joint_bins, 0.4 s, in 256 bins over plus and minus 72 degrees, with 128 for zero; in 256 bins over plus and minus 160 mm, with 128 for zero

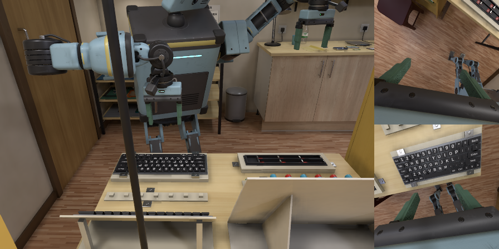R joints 129 35 -94 121 102 -88 103, 397 -115 1003, 0 1 -100, -30 -95 -1, 80. L joints 51 127 -7 113 129 -96 15, 303 466 1183, 0 0 -100, 0 -100 0, 110. Torso joints 417. Base. Camera 1113 -234 1357, -86 23 -46, 27 96 -2

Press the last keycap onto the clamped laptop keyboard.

129 128 129 128 130 127 128 185 128 128 128 128 128 128 128 255 128 128 128 128
